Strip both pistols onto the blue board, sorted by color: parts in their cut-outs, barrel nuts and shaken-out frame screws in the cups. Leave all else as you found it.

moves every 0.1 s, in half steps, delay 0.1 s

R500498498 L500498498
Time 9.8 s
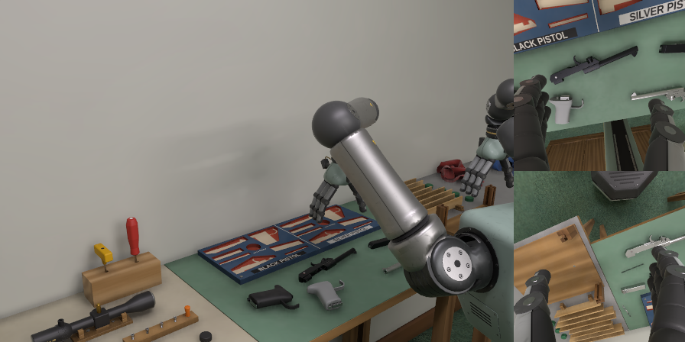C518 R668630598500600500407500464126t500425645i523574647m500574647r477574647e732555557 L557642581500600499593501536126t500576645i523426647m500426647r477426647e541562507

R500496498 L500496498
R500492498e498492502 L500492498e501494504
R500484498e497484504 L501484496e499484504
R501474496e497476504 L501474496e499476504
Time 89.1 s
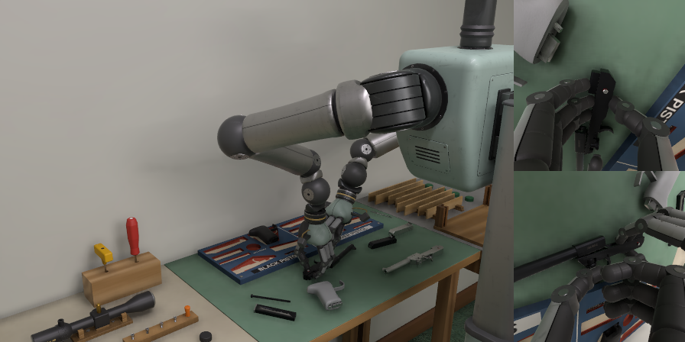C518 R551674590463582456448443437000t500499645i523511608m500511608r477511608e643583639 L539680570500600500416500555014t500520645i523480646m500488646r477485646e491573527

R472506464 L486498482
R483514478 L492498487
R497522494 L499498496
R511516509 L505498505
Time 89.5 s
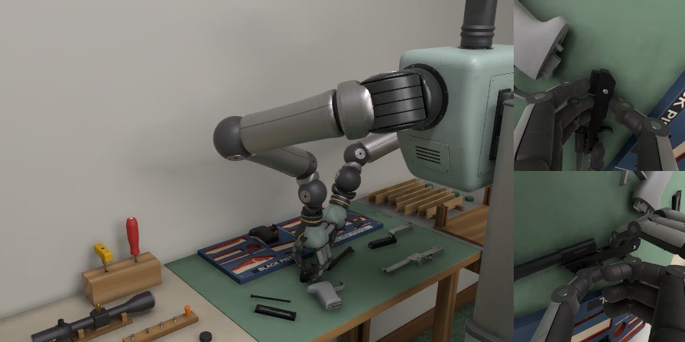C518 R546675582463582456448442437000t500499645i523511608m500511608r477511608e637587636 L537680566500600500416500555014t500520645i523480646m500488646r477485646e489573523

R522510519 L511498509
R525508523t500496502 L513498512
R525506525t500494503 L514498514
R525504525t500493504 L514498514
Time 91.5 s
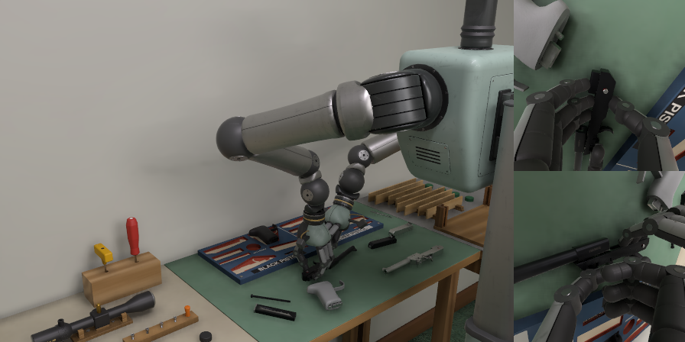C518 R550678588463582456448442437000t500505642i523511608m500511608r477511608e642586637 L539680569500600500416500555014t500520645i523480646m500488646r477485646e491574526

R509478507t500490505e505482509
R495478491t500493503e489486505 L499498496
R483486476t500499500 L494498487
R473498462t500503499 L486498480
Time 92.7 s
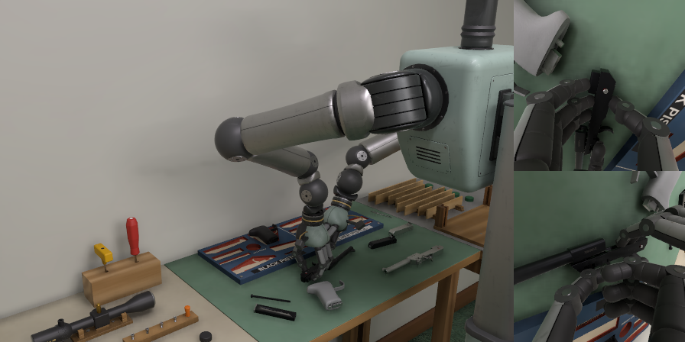C518 R548678585463582456448442437000t500506643i523511608m500511608r477511608e640587637 L538680568500600500416500555014t500520645i523480646m500488646r477485646e490574524

R525500523t500492504 L513498512
R518490516t500491504 L509498507
R511478506t500490505 L506498503
R512480483
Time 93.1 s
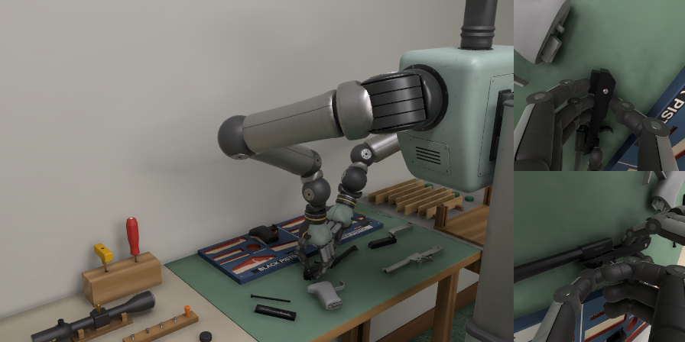C518 R551677589463582456448442437000t500504643i523511608m500511608r477511608e644585638 L540680570500600500416500555014t500520645i523480646m500488646r477485646e491573527

R515490464t500499500e502498500
R517500460t500502499
R516506472t500503498
R512516483
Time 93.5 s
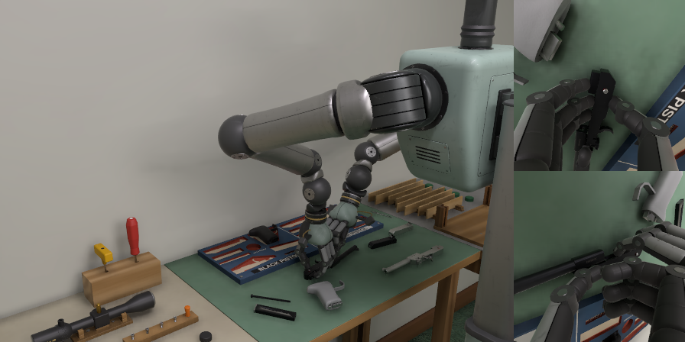C518 R555675584463582456448443437000t500497646i523511608m500511608r477511608e646585639 L540680570500600500416500555014t500520645i523480646m500488646r477485646e491573528

R505520493 L500498500
R502514498t500501500 L498498502
L496498503
L494498503
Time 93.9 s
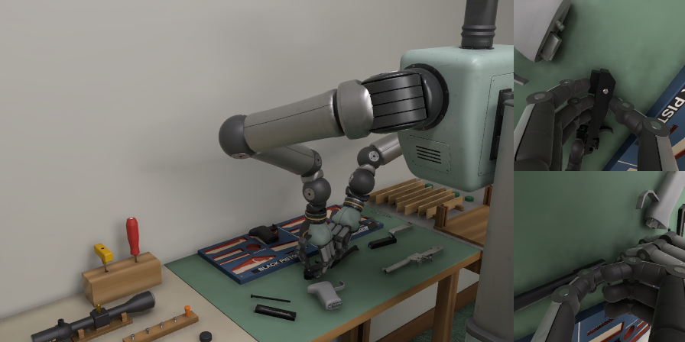C518 R556677583463582456448442437000t500502643i523511608m500511608r477511608e646586638 L540680570500600500416500555014t500520645i523480646m500488646r477485646e491573528

Rt500496502 L494498503
Rt500495503 L496498503
Rt500494503 L496498503
L496498503
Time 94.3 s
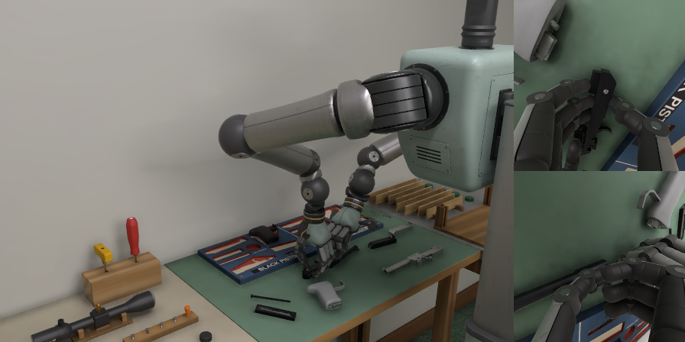C518 R556677583463582456448443437000t500504643i523511608m500511608r477511608e646586638 L539680571500600500417500555014t500520645i523481646m500488646r477484646e491573528

R500504498t500493503 L496498503
R500502498 L496498503
R503500496t500492503 L496498503
R502494498 L494498503
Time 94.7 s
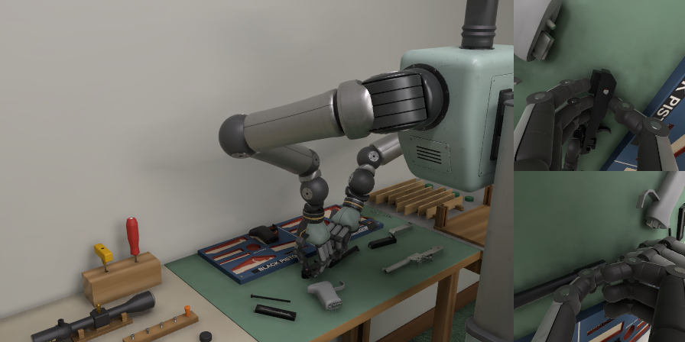C518 R556677583463582456448443437000t500502644i523511608m500511608r477511608e646586638 L538680571500600499417500556014t500519645i523481646m500487646r477484646e491573528

R504490501t500493503 L494498503
R506480515 L494498503
R511474526t500501500 L496498503
R508482519t500504498
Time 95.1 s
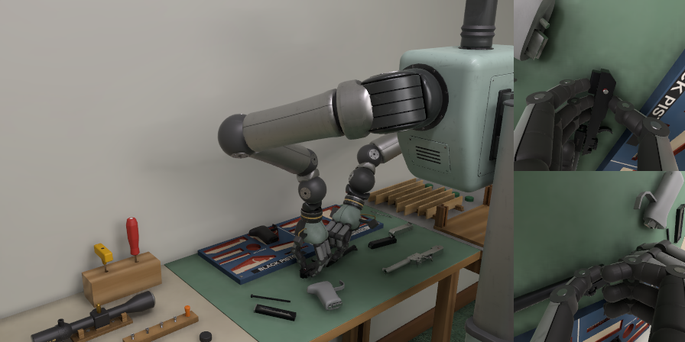C518 R556675584463582456448443437000t500495647i523511608m500511608r477511608e647585639 L537680572500600500417500555014t500519645i523480646m500488646r477484646e491573528

hold
Rt500504498
Rt500502499
R498498502
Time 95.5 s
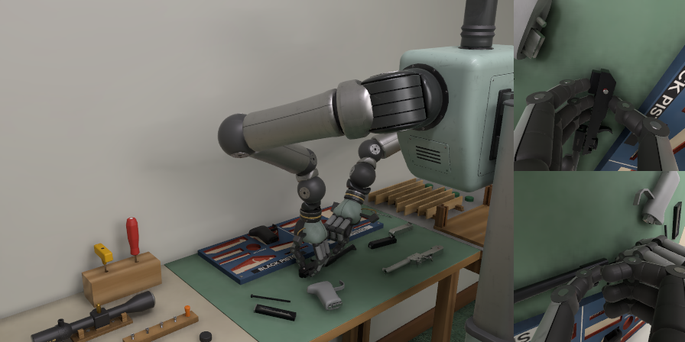C518 R557673586463582456448442437000t500499645i523511608m500511608r477511608e649583640 L537680573500600500416500555014t500520645i523480646m500488646r477485646e491573528

R482500512 L507498493
R467502522 L514498488
R474502517 L516498486m500513495
R488500502 L516498484
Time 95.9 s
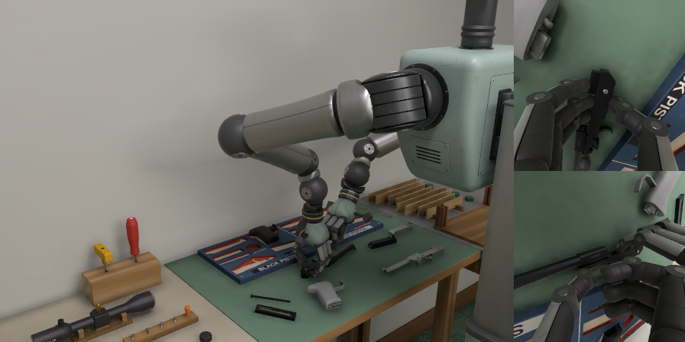C518 R552673590463582456448442437000t500499645i523511608m500511608r477511608e646583639 L538680571500600500416500555014t500520645i523480646m500488646r477485646e491573527

R488500482 L506498483
R480502467 L495498479
R473504462 L486498480
R472506466e463506487 L486498482
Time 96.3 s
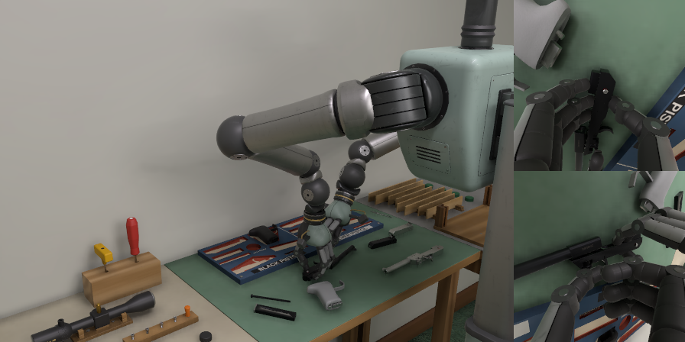C518 R549674586463582456448442437000t500499645i523511608m500511608r477511608e642585638 L538680568500600500416500555014t500520645i523480646m500488646r477485646e490573526

R483514478 L491498489
R497522496
R513518510 L506498503
R522510519 L511498509
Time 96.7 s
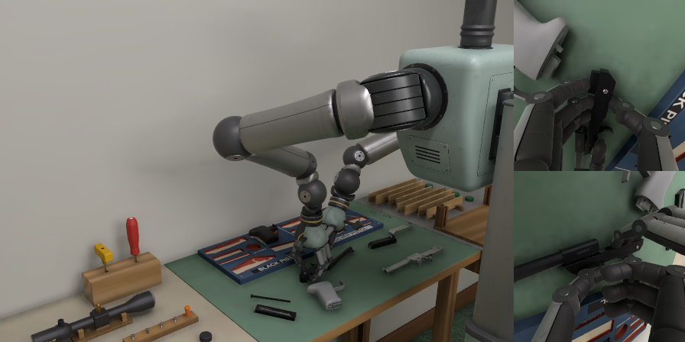C518 R545677582463582456448442437000t500502644i523511608m500511608r477511608e637586636 L537680566500600500416500555014t500520645i523480646m500488646r477485646e489573523

R525508523t500495502 L513498512
R525506523t500494503 L514498514
R527504526t500493504 L512498514
R525502523t500491504 L512498514
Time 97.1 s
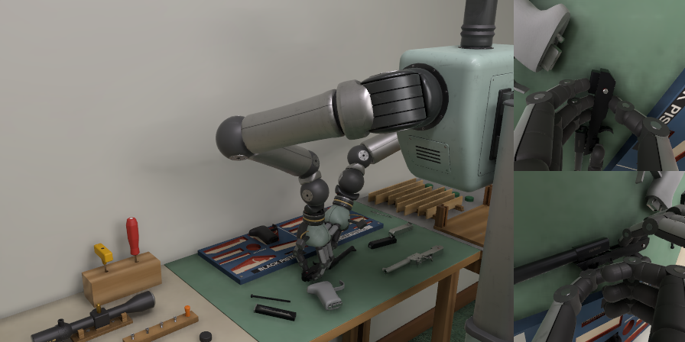C518 R549678587463582456448442437000t500505642i523511608m500511608r477511608e641586637 L538680568500600500416500555014t500520645i523480646m500488646r477485646e490573525

R518490518t500490505 L511498509
R509478507t500490505
R495478491t500492504 L499498496
R483488474t500500501 L492498487
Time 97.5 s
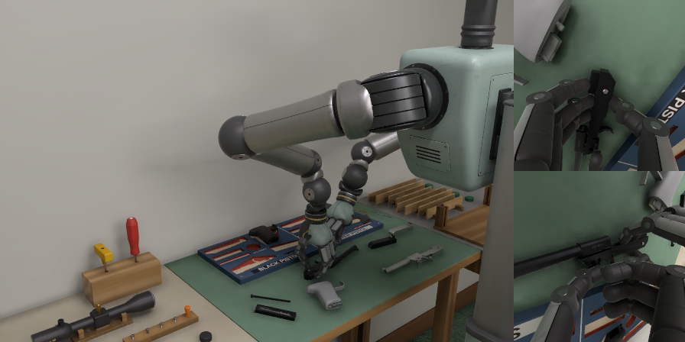C518 R552675590463582456448442437000t500497646i523511608m500511608r477511608e644584639 L540680570500600500416500555014t500520645i523480646m500488646r477485646e491574527

R471496462t500503499 L486498480
R467504457t500504498 L485498478
R478514471 L488498484
R495522491t500502499e485506494
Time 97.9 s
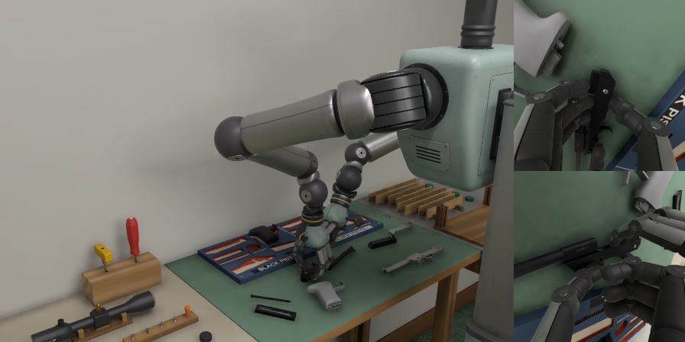C518 R546675582463582456448442437000t500498646i523511608m500511608r477511608e638586637 L537680566500600500416500555014t500520645i523480646m500488646r477485646e489573524

R511516509e500500502 L506498503
R522510519 L511498509
R525508523 L512498514
R525506525t500494502 L514498516
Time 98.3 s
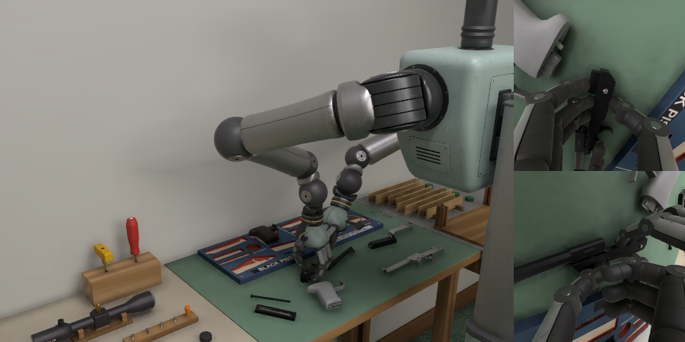C518 R547677585463582456448442437000t500505643i523511608m500511608r477511608e638586637 L537680567500600500416500555014t500520645i523480646m500488646r477485646e489573524

R527504526t500493503 L514498514
R525502525t500492504 L513498512
R518490518t500491505 L511498508
R509478507t500490505 L506498503
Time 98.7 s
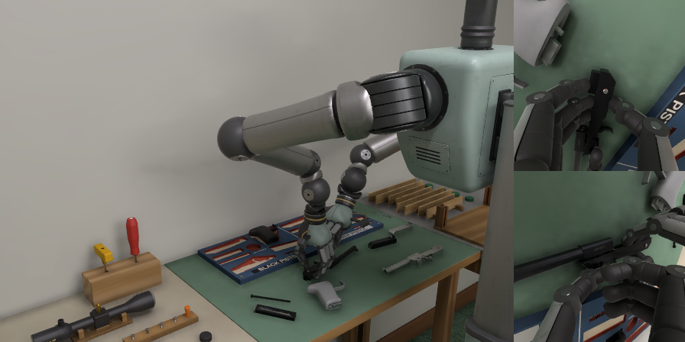C518 R551678590463582456448442437000t500504643i523511608m500511608r477511608e643585638 L539680570500600500416500555014t500520645i523480646m500488646r477485646e491574527

R495478491t500491504 L499498496
R483486474t500499500 L493498489
R473496462t500502499 L486498480
R467504457t500504498 L483498476
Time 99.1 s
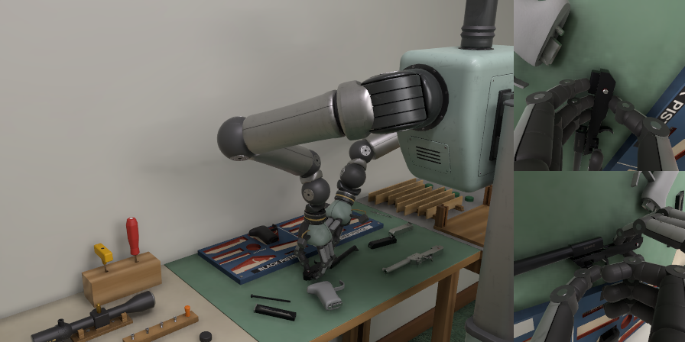C518 R550674588463582456448442437000t500496647i523511608m500511608r477511608e642584639 L539680569500600500416500555014t500520645i523480646m500488646r477485646e491574526

R478514471 L488498484
R495522491
R511516509 L505498505e503492510
R522510519 L511498509e506496515
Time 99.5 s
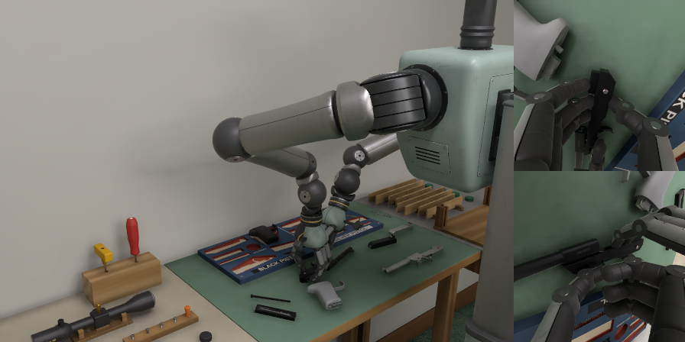C518 R545677582463582456448442437000t500503644i523511608m500511608r477511608e637587636 L537680566500600500416500555014t500520645i523480646m500488646r477485646e489573523

R525508523t500496502 L513498512
R525506525t500495503 L514498514
R527504526t500493504 L512498514
R525502523t500492504e517488510 L513498512
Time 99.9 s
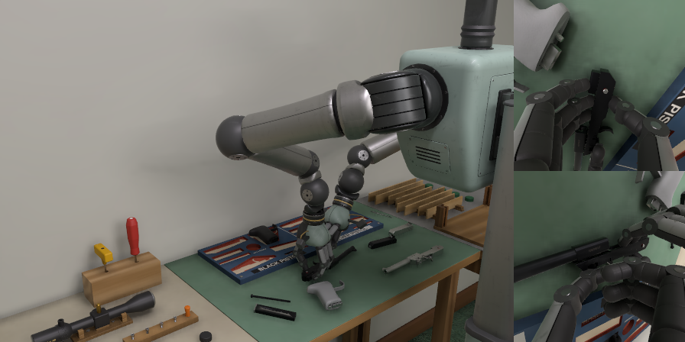C518 R549678587463582456448442437000t500505642i523511608m500511608r477511608e641586637 L538680569500600500416500555014t500520645i523480646m500488646r477485646e490573526

R520490519t500491504 L511498508
R513480506t500490504
R510480483t500493503
R515490462t500499500
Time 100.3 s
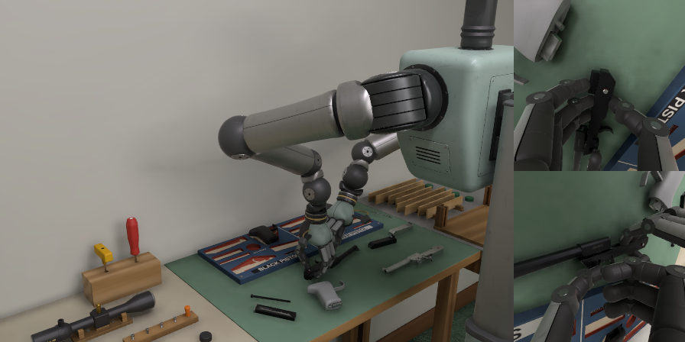C518 R552675590463582456448442437000t500498646i523511608m500511608r477511608e644584639 L540680570500600500416500555014t500520645i523480646m500488646r477485646e491574527

R517500460t500503499
R518506470
R512516485
R505522495 L498498500
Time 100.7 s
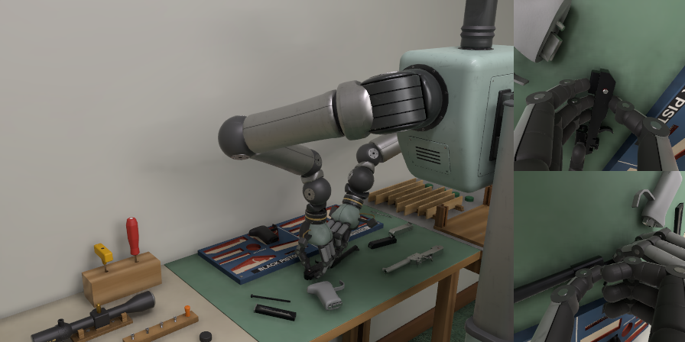C518 R556676583463582456448442437000t500499646i523511608m500511608r477511608e646585639 L540680570500600500416500555014t500520645i523480646m500488646r477485646e491574528

R502516498 L498498502
L496498503
L496498503
Rt500495502 L494498503
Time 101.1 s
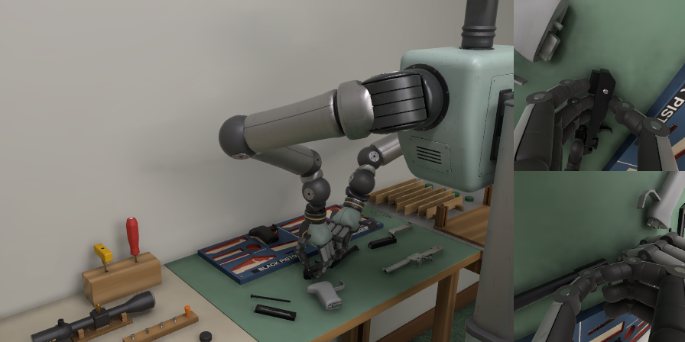C518 R556677583463582456448443437000t500504643i523511608m500511608r477511608e646587638 L539680570500600499417500555014t500519645i523480646m500488646r477485646e491573528

L494498503
R501506496t500494503 L496498503
Rt500493503 L496498503i500516495m500514494r500517492
R501504496t500492503 L496498503
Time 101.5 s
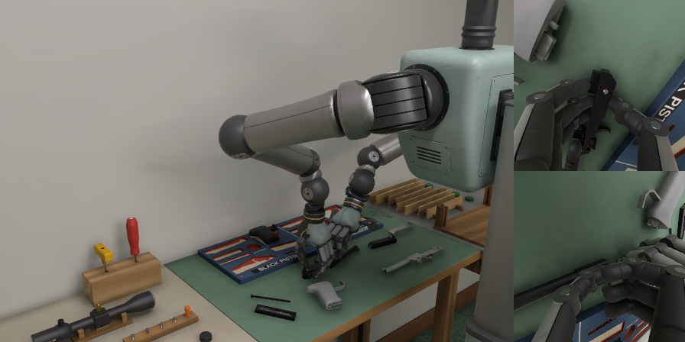C518 R556677583463582456448443437000t500504643i523511608m500511608r477511608e646587638 L539680571500600499417500555014t500519645i523480646m500487646r477484646e491573528

R501502496t500492503 L496498503
R503500496t500492503 L494498503
R502496498 L493498505
R504490501t500493503 L493498505
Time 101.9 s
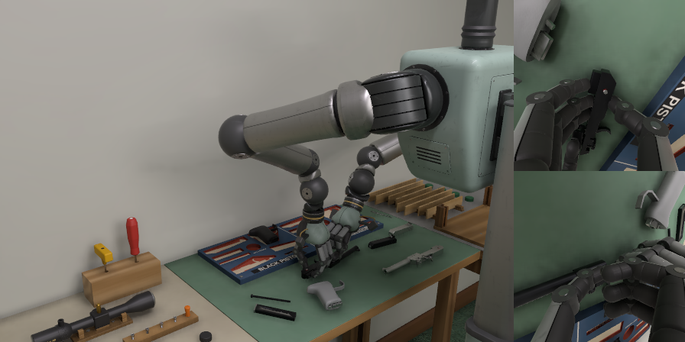C518 R556677582463582456448443437000t500500645i523511608m500511608r477511608e646587638 L538680572500600499417500556014t500519645i523480646m500487646r477484646e491573528

R506480513 L493498505
R509474525t500500501 L494498503
R510482519t500504499
R505494505t500505498
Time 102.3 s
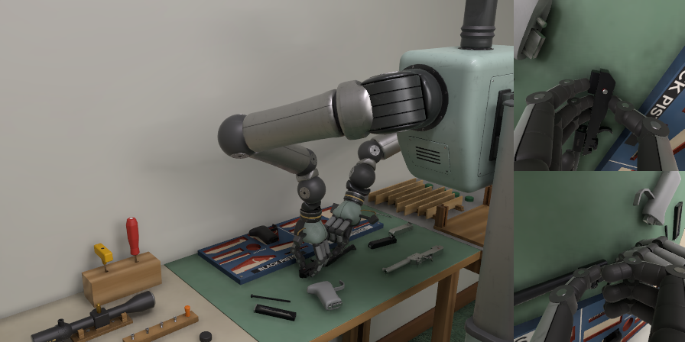C518 R557673586463582456448443437000t500495647i523511608m500511608r477511608e648584640 L537680573500600500417500555014t500519645i523480646m500487646r477484646e491573528

hold
hold
hold
R492504499
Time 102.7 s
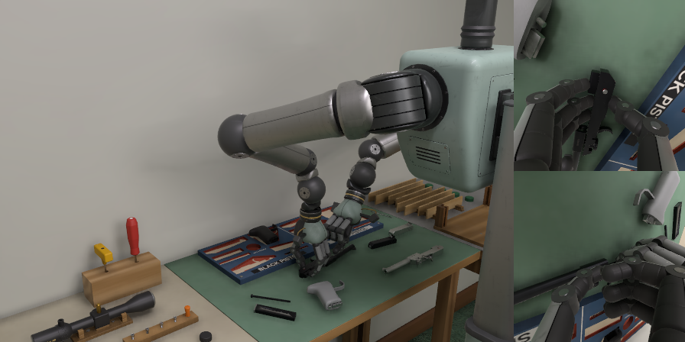C518 R557673586463582456448442437000t500499645i523511608m500511608r477511608e649584640 L537680573500600500416500555014t500519645i523480646m500487646r477484646e491573528

R484510500
R484512500
R488514496
R496518497
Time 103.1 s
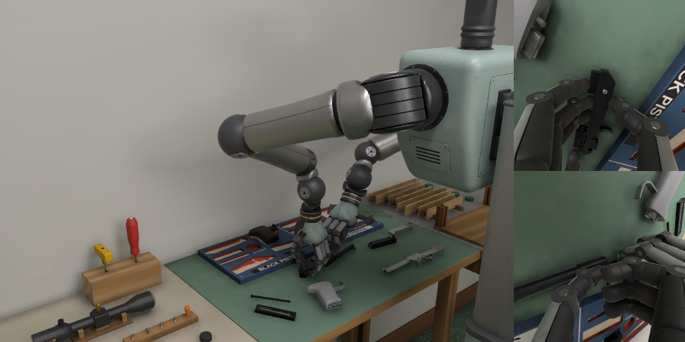C518 R554675587463582456448442437000t500499645i523511608m500511608r477511608e646585639 L537680573500600500416500555014t500519645i523480646m500487646r477484646e491573528

R500520498e491504495
R502520498
R503522496
R501522496t500495503 L500498502
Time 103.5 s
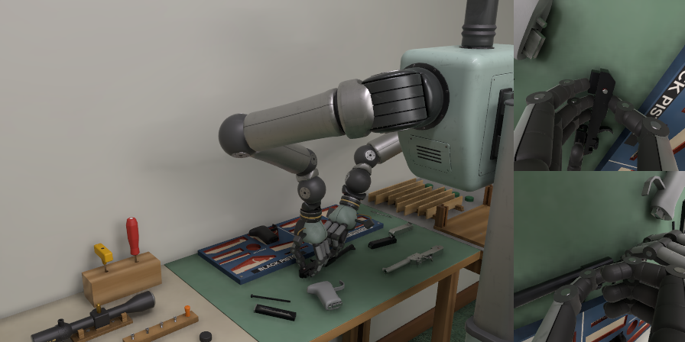C518 R554678587463582456448443437000t500505642i523511608m500511608r477511608e645585638 L537680573500600500416500555014t500519645i523480646m500487646r477485646e491573528

Rt500494503 L497498504
L495498505500498498500
R497516492 L495498505502496498500
Rt500490505 L493498507502496500500
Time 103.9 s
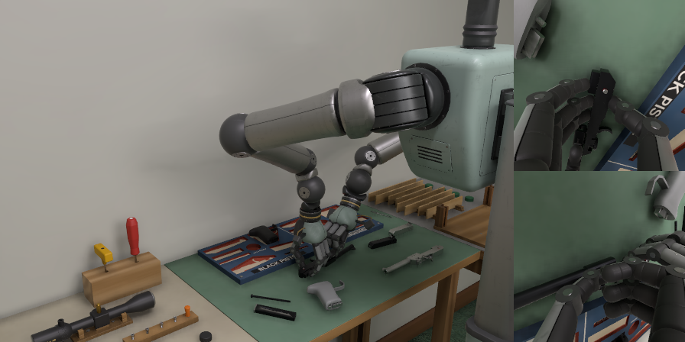C518 R554679588463582456448443437000t500509641i523511608m500511608r477511608e645586638 L536680573500600499416501554014t500519645i523480646m500487646r477484646e491573528

Rt500488506 L493498507502496500500
Rt500486507 L493498509
Rt500485507 L491498509502494498500
L491496509
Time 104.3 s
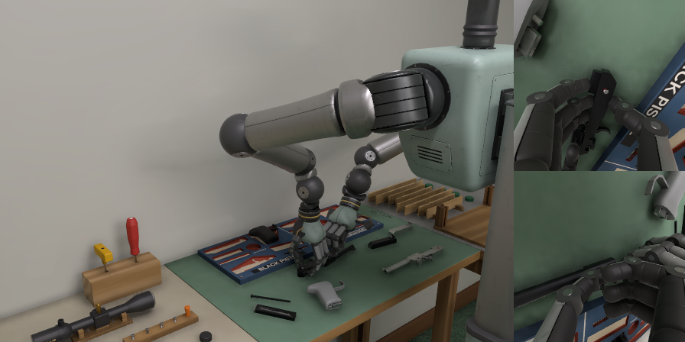C518 R554678587463582457448443437000t500508641i523511608m500511608r477511608e645586638 L535680574500600499415500553014t500519645i523481646m500487646r477483646e491573528

Rt500484507 L493496509502494500500
Rt500483507
Rt500482507 L495496505
Rt500481507
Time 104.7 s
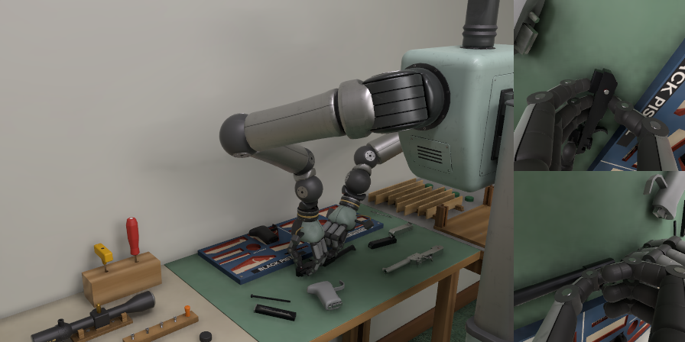C518 R554678587463582456448443437000t500507642i523511608m500511608r477511608e644586638 L535680574500600499414500552014t500519645i523481646m500487646r477482646e491573528

Rt500480507
Rt500479508 L497496504
R503516494t500478508 L502496500502500498500
R503512496 L507496495502504498500
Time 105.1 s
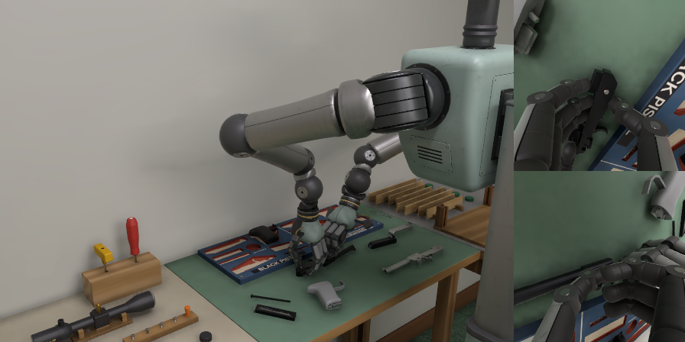C518 R553678587463582456448443437000t500504643i523511608m500511608r477511608e644585638 L535680574500600499415500552014t500519645i523481646m500487646r477482646e491573528

R504508497t500478507 L509496493502504498500
R504502499 L511496491500504500500
R506492503t500480506 L511496491502502498500
R507482509 L509494493
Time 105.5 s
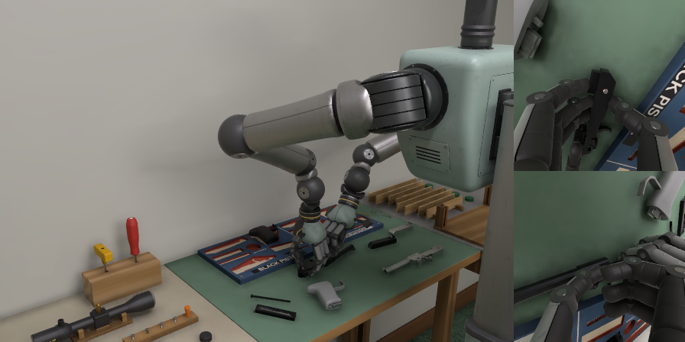C518 R553676586463582456448443437000t500496646i523511608m500511608r477511608e644585638 L536680573500600500416500555014t500519645i523480647m500487646r477484646e491573528

R499478506t500483505 L508494489504500497500
R490480499t500489503 L506494485505500495500
R483486494t500495502 L503496478
R479492489t500500501 L499496474
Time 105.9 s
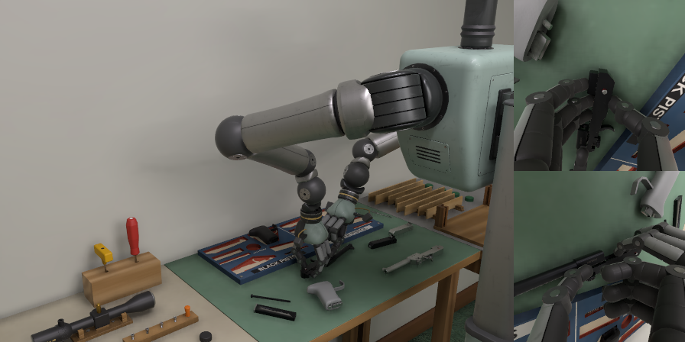C518 R553673587463582456448443437012t500482650i523511608m500511608r477511608e645583639 L537680572502600502416500554014t500519645i523479647m500488646r477485646e490573525

R479496487t500504499 L499498474t500473487i500519493m500514493r500513494
R481498489t500506499 L499500478500502500500
R489500492t500509498 L502500486498502502500i500521493r500510496
R494500497t500510498 L505500495496504503500
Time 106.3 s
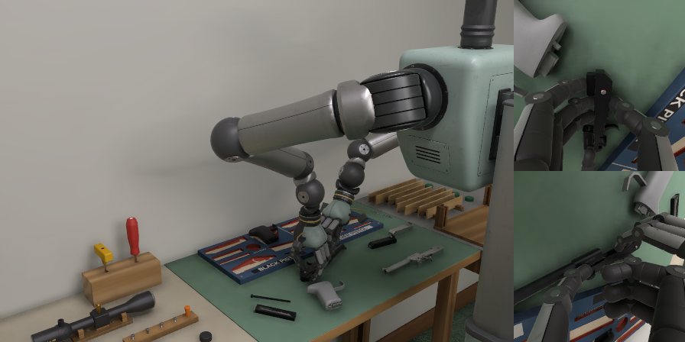C518 R549673585464582456447443437013t500481651i523511608m500511608r477511608e641584638 L536680567502600502416500554014t500520646i523477647m500488646r477489644e488573520

Rt500512497 L506500499496504503500
Rt500513496
Rt500513495 Li500522492m500512494r500508497
Rt500513495
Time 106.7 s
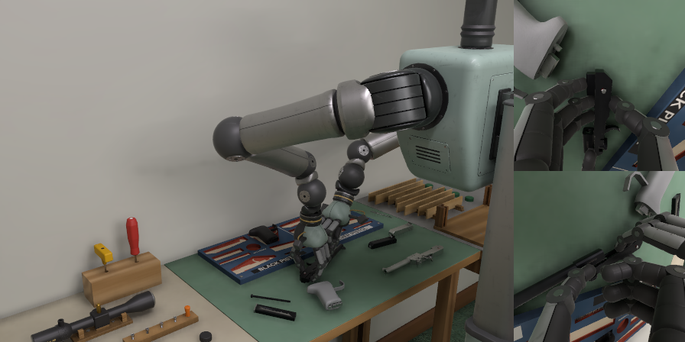C518 R549673584464582456447443437008t500486651i523511608m500511608r477511608e640584638 L536680567500600500416500554014t500520646i523477647m500489645r477489644e489573522

Rt500513495
Rt500514494
R506500499t500506498
R513502496t500502499 L502498498
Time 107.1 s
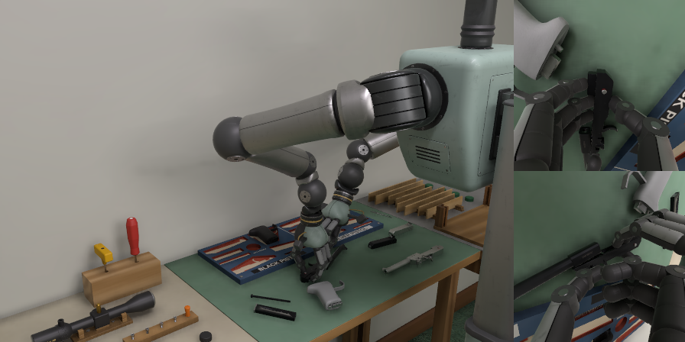C518 R548673584463582456448443437000t500499646i523511608m500511608r477511608e640584638 L537680566500600500416500555014t500520645i523478647m500488645r477488645e489573523

R519502496t500499501
R523500497
R522498501
R520496505t500499500
